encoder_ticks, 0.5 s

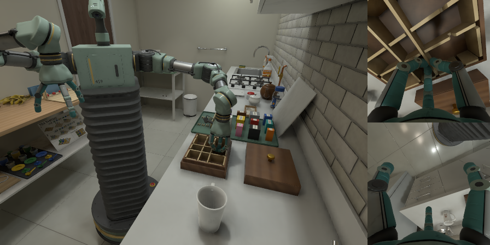R joints 105 32 -82 110 -117 125 127, 434 -121 283, 0 -1 -100, 1 100 -1, 142, tips 0 -82 146, 71 41 146, -71 41 146. L joints 79 61 -89 79 -123 97 134, 510 467 50, -2 0 -100, -83 56 2, 0, tips 0 10 145, 6 -5 144, -5 -5 144. Torso joints 463. Base. Camera 1149 115 533, -86 25 -44, 27 96 1
3240,2412,1111,3299,722,3467,3493,142,0,-82,146,71,41,146,-71,41,146,2943,2742,1037,2942,647,3155,3578,0,0,10,145,6,-5,144,-5,-5,144,463,0,0,2048

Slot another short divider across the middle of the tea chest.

3240,2412,1110,3298,722,3467,3492,142,0,-82,146,71,41,146,-71,41,146,2939,2741,1038,2940,648,3151,3578,0,0,11,146,7,-6,144,-6,-5,144,463,0,0,2048
